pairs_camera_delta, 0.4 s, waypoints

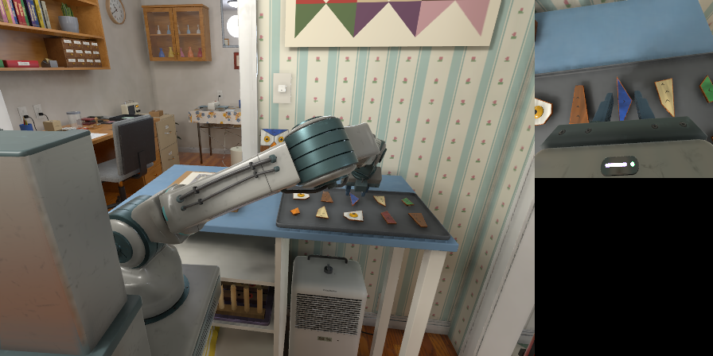R 289 45 931, 10 53 84, 98 7 -16, 38. Base. Camera 421, 0 -93 -36

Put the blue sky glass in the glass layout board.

position x=+1 y=+8 z=+3 rotation rx=-0.3 ry=-0.1 rz=+0.2 | base forward=+0 left=+0 turn_left=+0.0
